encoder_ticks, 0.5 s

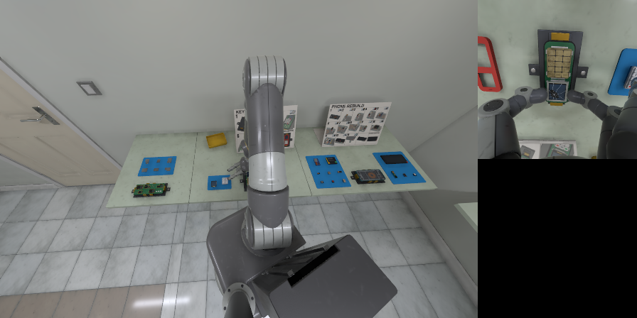R joints 24 43 0 128 -9 10 -86, 414 -169 41, -1 -2 -100, 42 91 -2, 31, tips 0 -28 158, 30 125 157, 0 26 160, -30 125 157. Torso joints 858. Base. Head -28 55. Camera 4 123 917, 51 -27 -82, -47 -88 0
2324,2537,2043,3508,1948,2161,1069,31,0,-28,158,30,125,157,0,26,160,-30,125,157,858,0,0,2048,1729,2673

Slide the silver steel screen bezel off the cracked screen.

2323,2538,2043,3507,1948,2160,1069,14,0,-25,157,30,125,156,0,21,160,-30,125,157,858,0,0,2048,1729,2673
